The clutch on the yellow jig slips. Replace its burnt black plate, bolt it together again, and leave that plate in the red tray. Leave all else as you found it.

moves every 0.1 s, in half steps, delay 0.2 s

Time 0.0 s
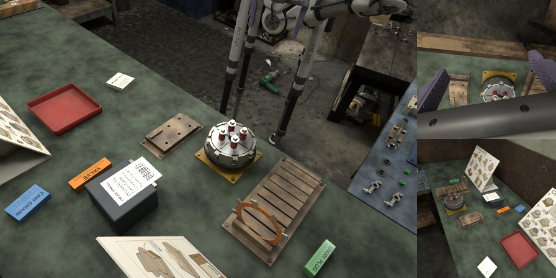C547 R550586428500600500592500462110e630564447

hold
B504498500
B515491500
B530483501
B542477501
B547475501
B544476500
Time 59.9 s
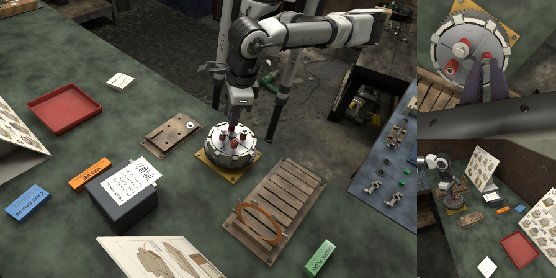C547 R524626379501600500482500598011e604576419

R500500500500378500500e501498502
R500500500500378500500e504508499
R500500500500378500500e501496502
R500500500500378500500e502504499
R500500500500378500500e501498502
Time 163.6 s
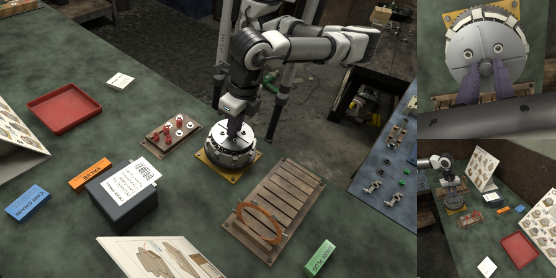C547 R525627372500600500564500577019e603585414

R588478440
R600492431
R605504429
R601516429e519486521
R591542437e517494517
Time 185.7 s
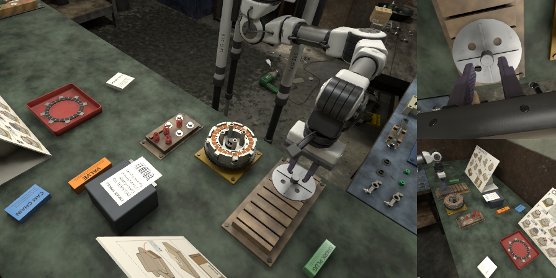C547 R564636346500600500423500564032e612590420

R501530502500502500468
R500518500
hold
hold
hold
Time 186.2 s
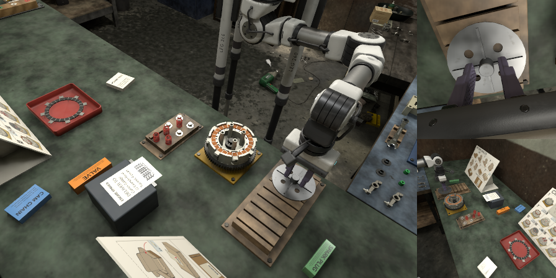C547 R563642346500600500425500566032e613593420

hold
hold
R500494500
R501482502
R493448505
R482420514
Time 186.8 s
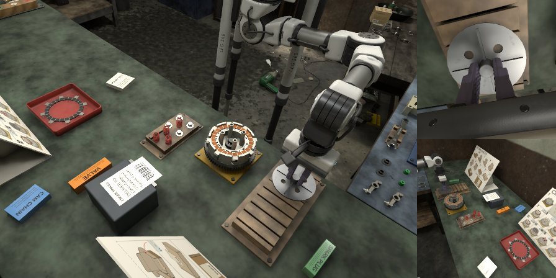C547 R563642346500600500425500566019e613593420

R452414531
R425428551500498500500
R405456565e482476492
R397482572
R393498574502498499500
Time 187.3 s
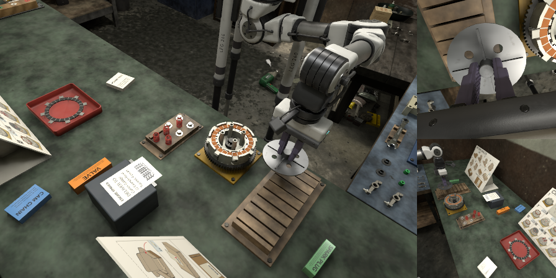C547 R552624354500600500424501565019e610584420

R397504572
R416508559501498502500
R439512541
R467510521
hold
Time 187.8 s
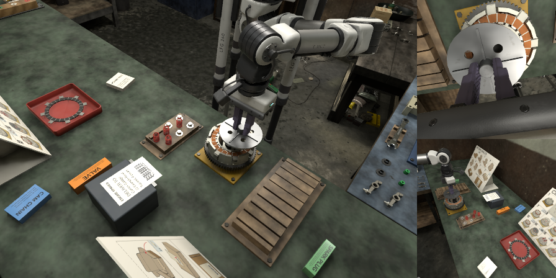C547 R527624371500600500423500564019e604580416

hold
hold
R500500500
R500502500
R500504500
R500506500
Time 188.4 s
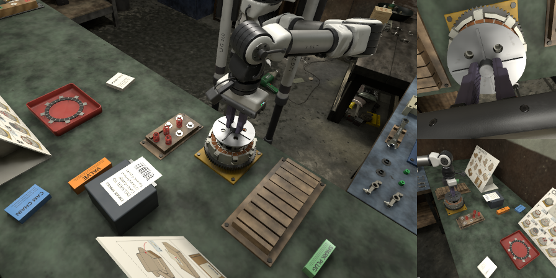C547 R525625372500600500423500564019e602580415

R500506500
R500506500
R500506500
hold
R500500500
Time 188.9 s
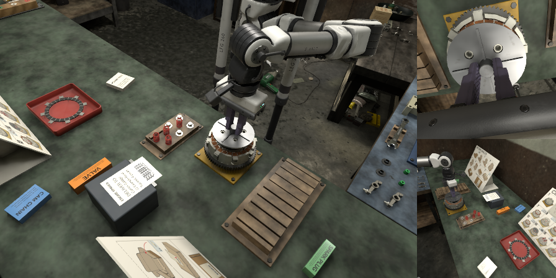C547 R524627372500600500423500564019e603581415

hold
hold
R500512500
R500526500
R500530500
R500522500
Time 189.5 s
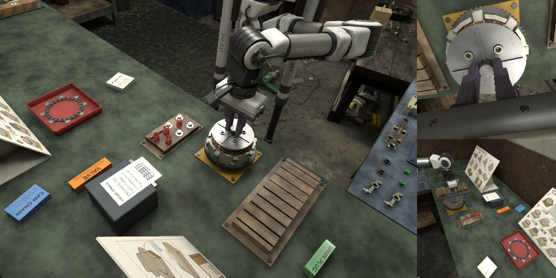C547 R524629372500600500423500564019e603581415

R500512500500496500500
R500506500500492500500
R500504500
R500502500500498500510
R500502500500500500509
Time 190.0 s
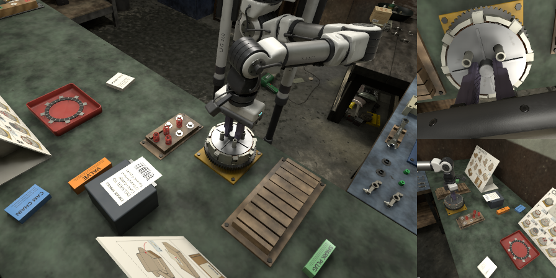C547 R524633372500600500421500561019e603584415

hold
hold
hold
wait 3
R500474500
R495450504500502500497
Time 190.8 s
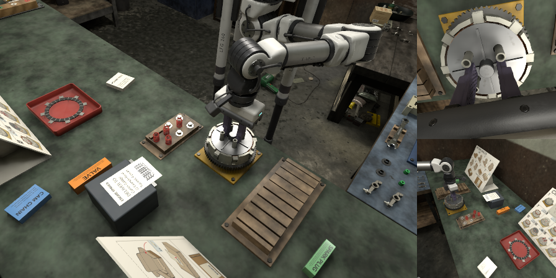C547 R524633372500600500421500561028e603584415

R471446520500518500500
R442460540500538500500
R418478553499556498500
R406492562500564500500
R401504566502568499500
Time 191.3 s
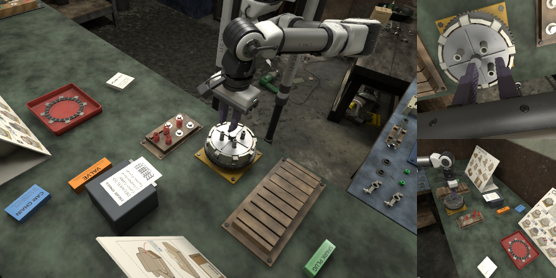C547 R519624376500600500429500571025e599580414

R405516565502566499500
R417544556500556500500
R436568544501544502500
R461572526501526502500
R483560511
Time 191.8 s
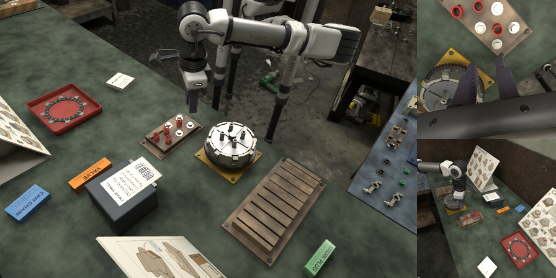C547 R495627392501600500479500598025e582581404

R497536503500502500500
hold
hold
hold
R500514500e501514497
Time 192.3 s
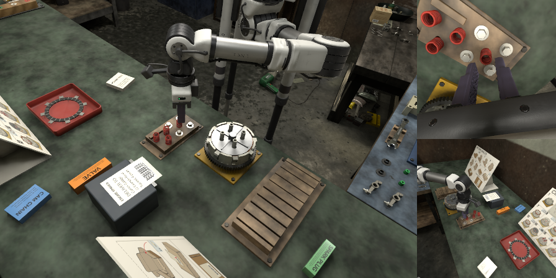C547 R490639396501600501491500600025e579587401

R500524500500500500475
R500520500
hold
R500502500
hold
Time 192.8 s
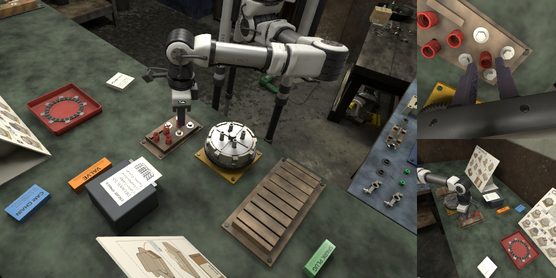C547 R490643396501600501491499600025e579590401

hold
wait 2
R500472500
R501442497
R510414492
R523408482
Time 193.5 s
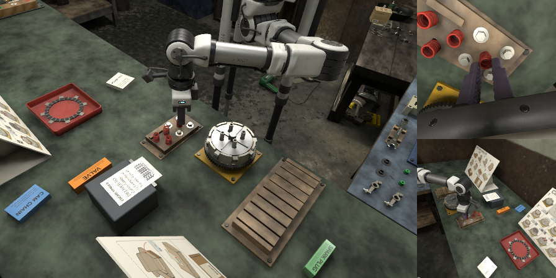C547 R490641396501600501491499600016e579589401

R549420461
R575444439
R591472424
R597490419500500500500e564496531
R597500419e559486535
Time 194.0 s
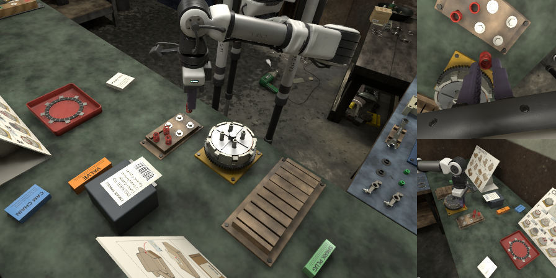C547 R499621388500600501491500600016e585581406

R594502423
R577508438
R555514455
R529512476
hold
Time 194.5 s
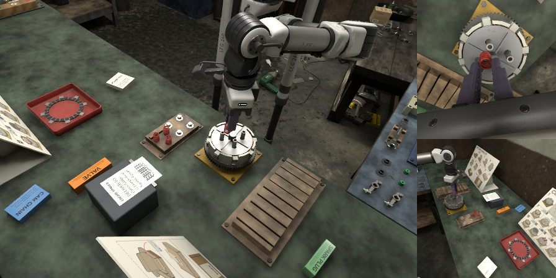C547 R523620369500600501491499600016e599581412

hold
hold
hold
hold
R498500501
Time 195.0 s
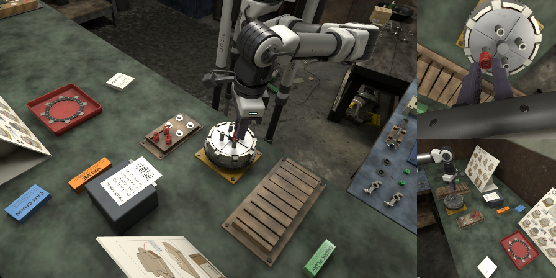C547 R527622366500600501491499600016e600582413

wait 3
R500500500500498500500
R500500500500494500500
R500502500500494500500
R500506500500496500500
R500510500
R500510500
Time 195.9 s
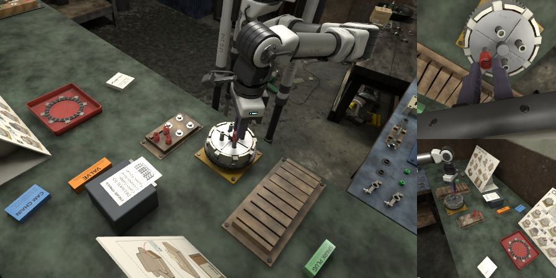C547 R526622366500600501488500599016e600582413

R500506500
hold
hold
R500512500
R500524500
R500526500
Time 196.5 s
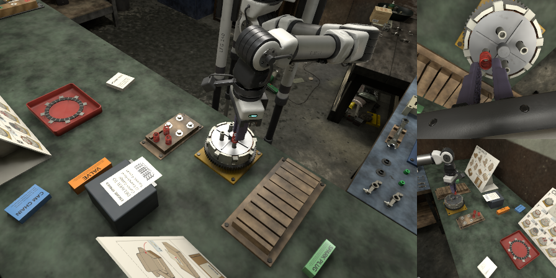C547 R526624366500600501487500599016e600583413

R500520500
R500512500
R500508500
hold
hold
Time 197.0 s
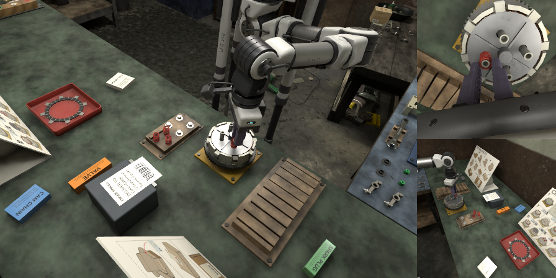C547 R526629366500600501487499599016e601585413

R502500499500510500500
R502500499500520500500
R502500499500516500500
hold
hold
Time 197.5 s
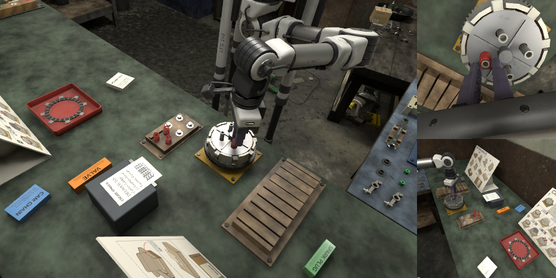C547 R527629366500600501494499600016e601586413

R500502500
hold
hold
R498502501500496500500
R498502501500492500500
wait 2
R499502498500500500510
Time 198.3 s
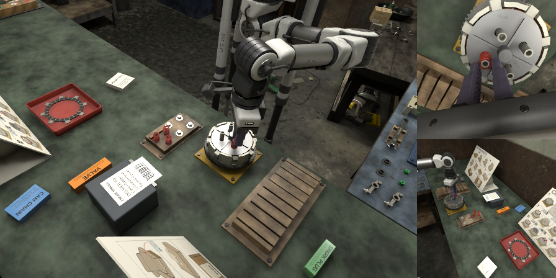C547 R527629366500600500494500600016e601586413

R499502498500500500508
hold
hold
hold
hold
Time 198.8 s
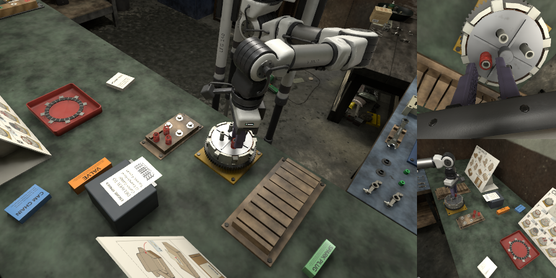C547 R526630365500600501493499600026e601586412

hold
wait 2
R500490500
R496478506500494500500
R472468528500468500500
R446468553500436500500
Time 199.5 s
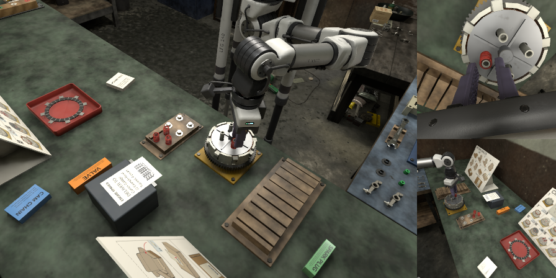C547 R526628366500600501493499600024e601586413

R425478577500410500500
R416494586500396500500
R411512591500392500500
R416530586500394500500e452462493
R431562572501412502500e461520470
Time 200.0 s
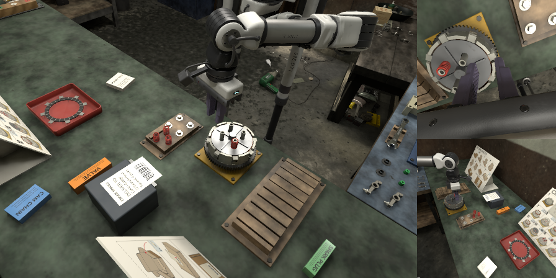C547 R510623382500600500431500573024e595575413

R448586553501434502500e470566456
R470590529503462501500e482566464
R485570512500482500500e491540482
R497538503e500518494
Re504506499
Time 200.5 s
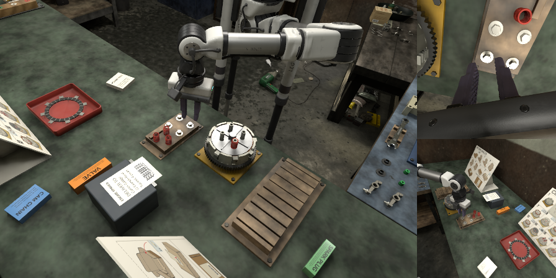C547 R496641396501600501402501522024e585580406

hold
R500500500
R500502500
R500512500
R502522499501500502476
R502518499
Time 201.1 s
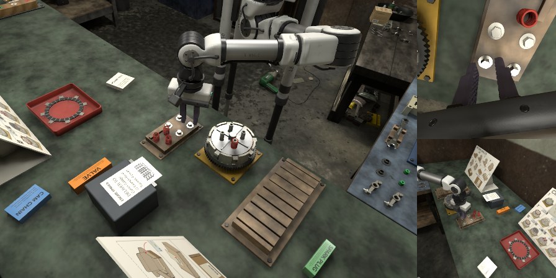C547 R496644396500600500402500520024e585582405

hold
hold
hold
hold
R500496500
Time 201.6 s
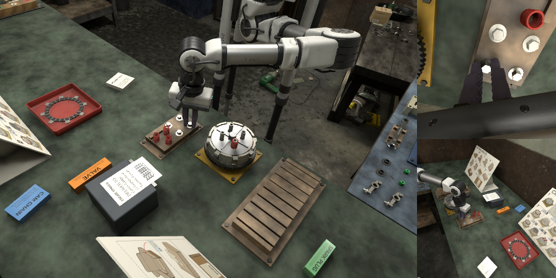C547 R496647396500600500402500520012e586584405

R500484500
R502464499500498500500
R505438496500492500500
R511418489502482499500
R526410473502454499500e515476516
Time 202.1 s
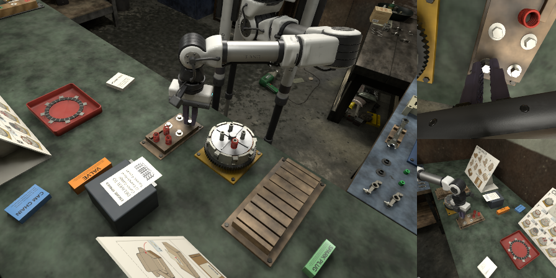C547 R496644396500600500402500520011e586582406

R541416456500426500500e524482518
R555440442500404500500e529476525
R560464434501394497500e531472529
R563486430501388497500e531498518
R563496430500388500500e529504514
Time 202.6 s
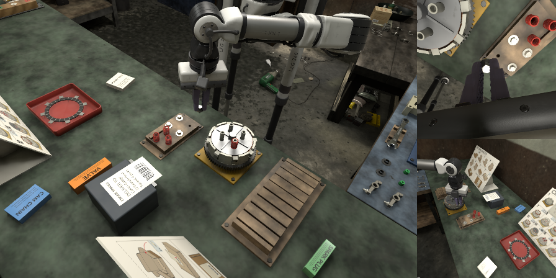C547 R504623388499600500404500472011e591575411

R564502432500388500500e524492518
R559502436499394498500e517480521
R547508450499416498500
R533512464500440500500
R518510480500468500500
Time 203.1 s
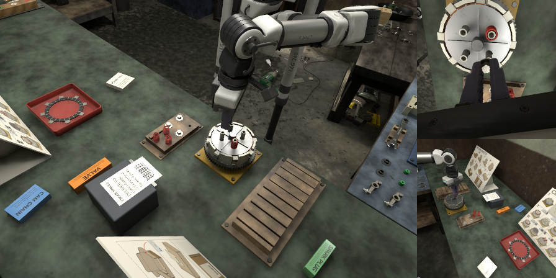C547 R521622370500600501471501404011e597572416

hold
hold
hold
hold
R502502499
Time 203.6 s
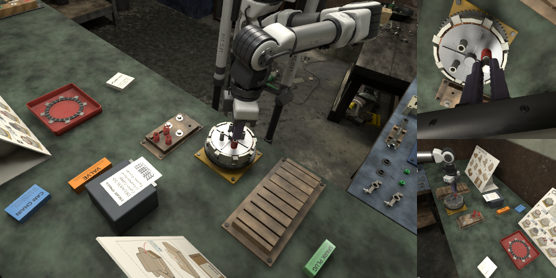C547 R525624365500600501499501400011e598571417

R502504499
R502508499
R500508500
R500510500
R500508500
R500510500
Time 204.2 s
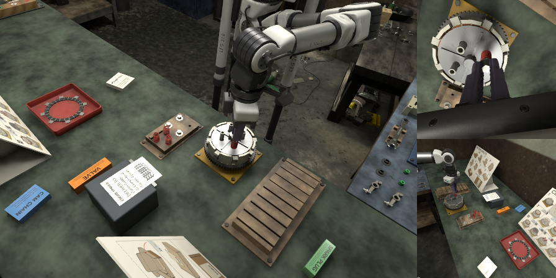C547 R525625365500600501499501400011e599572417

hold
R500500500
hold
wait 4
R500500500500546500500
R501500502498592501500
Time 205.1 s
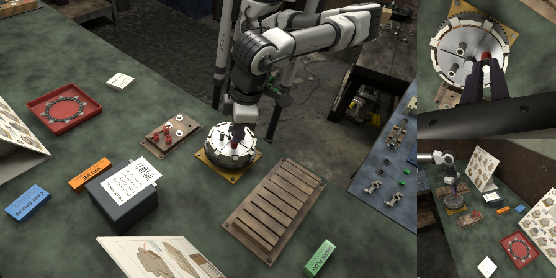C547 R525626365500600501499501400011e599572417

R500500500500616500500
R500500500500618500500
R500502500500618500500
R501500502500618500500
R500502500500618500500
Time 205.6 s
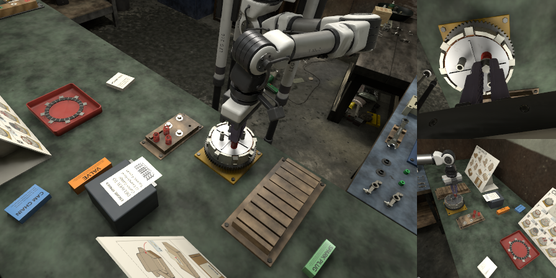C547 R525626365500600500432500427011e600578414

R500502500500618500500
R500500500500618500500e500512496
R500500500500618500500e500502500
R500500500500618500500
R500500500500618500500e500502500
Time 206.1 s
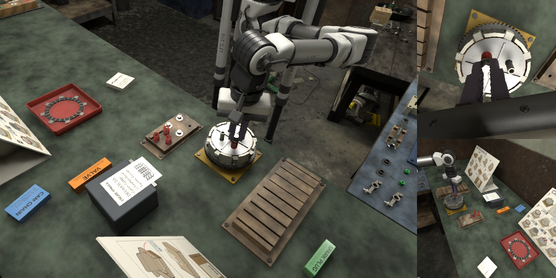C547 R525626365500600500403500523011e600584412

R500502500500618500500e501494502
R500502500498618501500
R500500500500618500500e503498503
R500502500500618500500e501494502
R502500499500618500500
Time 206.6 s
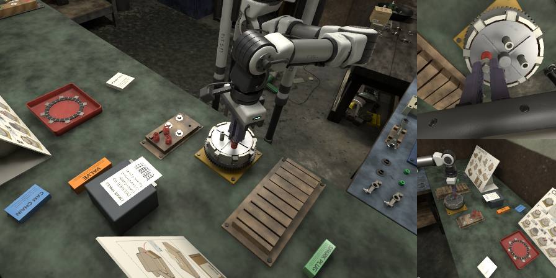C547 R525626365500600500472500596011e600585412

R502500499500618500500e500502500
R500502500500618500500e499492503
R500500500500618500500
R500500500500618500500e501508497
R500500500500618500500e501496502
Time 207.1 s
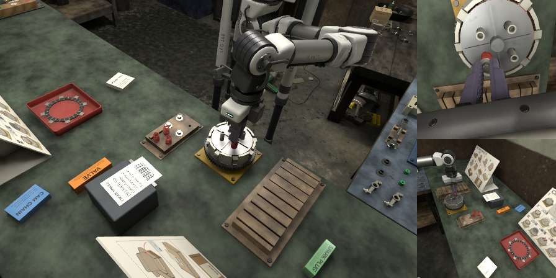C547 R525626366500600501569500572011e600584412

R500500500498618501500
R500500500498618501500
R499502498500618500500e500500500
R499502498500610500510e501490504
R500500500498574501500
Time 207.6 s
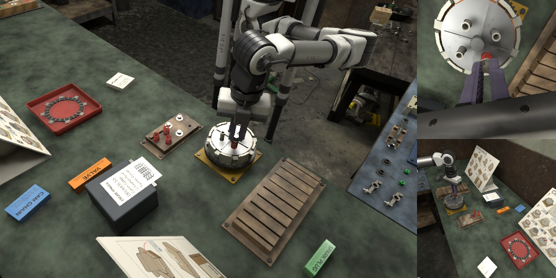C547 R525626366500600500597500475011e600587412

R500500500498532501500
hold
hold
R500500500500500500500
hold
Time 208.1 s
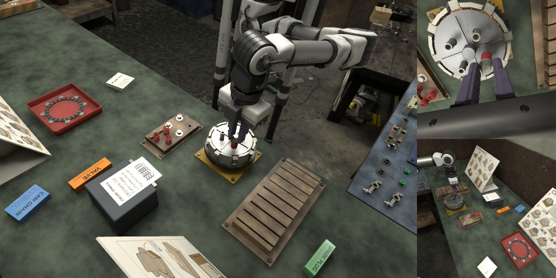C547 R525626365500600500570500428021e600586412

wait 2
R500500500500452500500
R500500500500404500500
R500498500500380500500
R500498500500378500500
R500500500500378500500
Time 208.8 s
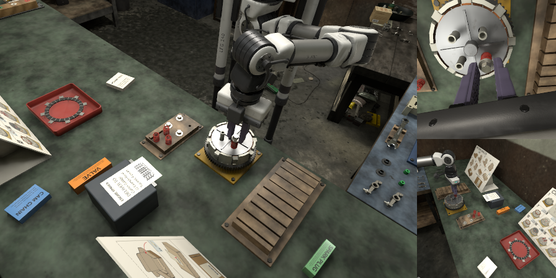C547 R525626365500600500589500454021e600584413

R498500501501378502500e497462514
R498500501501378502500e497474510
R500498500500378500500e499492503
R502500499500380500500
R500500500500380500500e502504499
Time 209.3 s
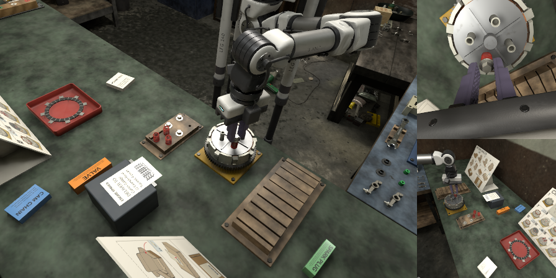C547 R525626366500600500582500558021e600575415

R500500500500378500500
R500502500501378502500e501510497
R502500499500378500500e500502500
R500500500500378500500e501508497
R499498498500378500500e499500498
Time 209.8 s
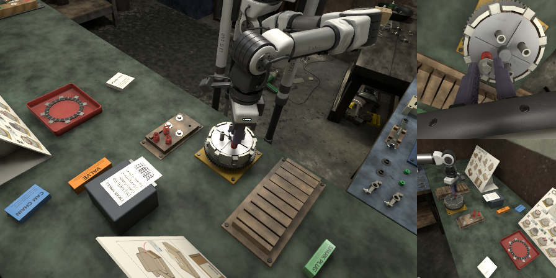C547 R525626365500600500487500599021e599575416

R500500500500378500500e500498500
R500500500500378500500e500502500
R500500500500378500500
R500500500500378500500e500500500
R500500500500378500500e500498500
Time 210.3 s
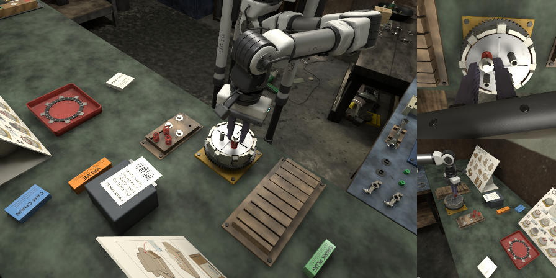C547 R525626365500600500406500534021e600576415

R498502501500380500500e502502499
R500500500500380500500e500500500
R500500500500378500500e501496502
R500500500500386500479e501508497
R500500500500424500500
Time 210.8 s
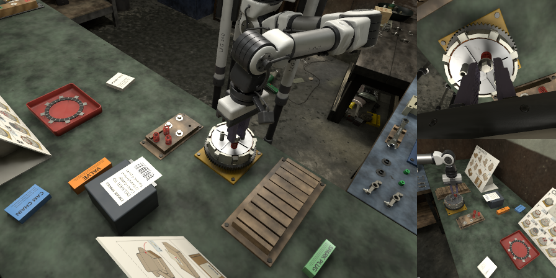C547 R525626365500600500425500433021e599575416

R500500500500468500500
R500500500500492500500
R500500500
hold
hold
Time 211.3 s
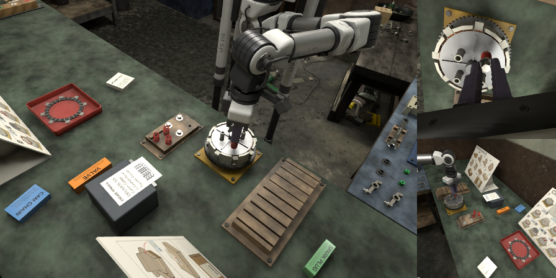C547 R525626365500600500473500404012e600576415

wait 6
R502502499500548500500
R502502499500598500500
R502502499500620500500
R499502498500622500500
R499502498500622500500
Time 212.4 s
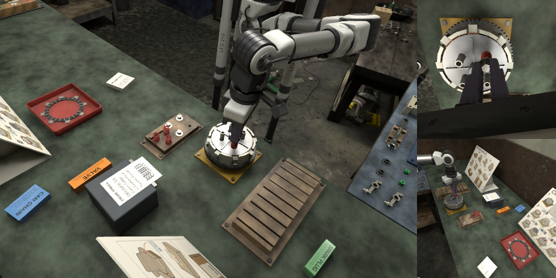C547 R525626365500600500443500418011e600578415

R501502497500622500500
R502502499498622501500e501508497
R500502500498622501500
R500502500497622499500e499506498
R499502498499624498500e499494503
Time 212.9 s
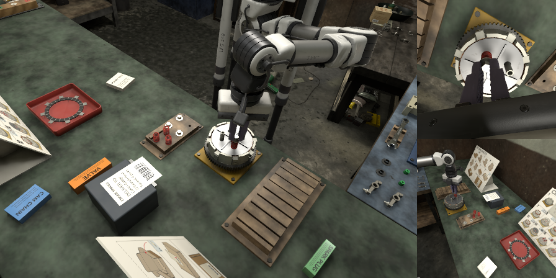C547 R525626365500600501401500512011e600585412

R499502498500624500500
R502502499500622500500
R500502500498622501500e503496503
R500502500498622501500
R500502500500622500500e499502498
